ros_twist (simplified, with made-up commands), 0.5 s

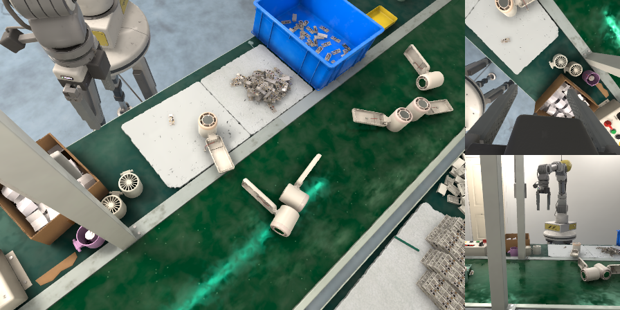R 209 -448 1049, 0 0 -100, -5 -100 0, 80. Camera 438 -765 1559, 5 42 -90, 99 8 9

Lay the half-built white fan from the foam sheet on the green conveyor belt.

twist: {linear: {x: 0.177, y: 0.110, z: -0.099}, angular: {x: -0.04, y: -0.13, z: -0.71}}
gripper: {position: 0.080}
